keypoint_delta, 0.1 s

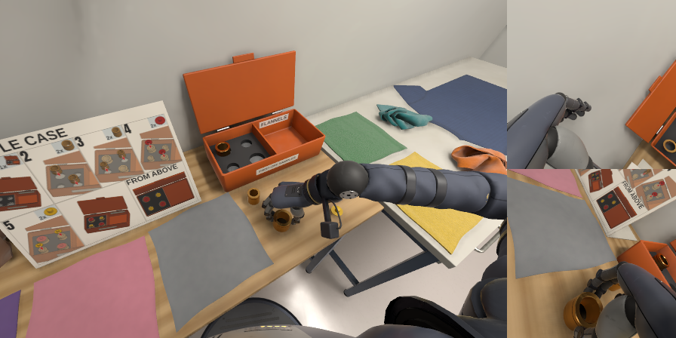R 75 500 245, 0 100 0, -95 0 30, 42, tips 15 14 124, 25 71 125, 6 71 125, -10 40 60, -21 40 55. L -189 -14 452, 0 100 0, 14 0 -99, 96, tips 15 12 123, 21 -106 124, 4 -106 125, -13 -107 122, -28 -104 102. Base. Head -8 50. Camera 1385, 0 77 64, 100 0 0

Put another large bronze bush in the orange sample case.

R500484499486500506514499496t501516498i498491498m500493498r500500499l500501498 L500500500 B500500500
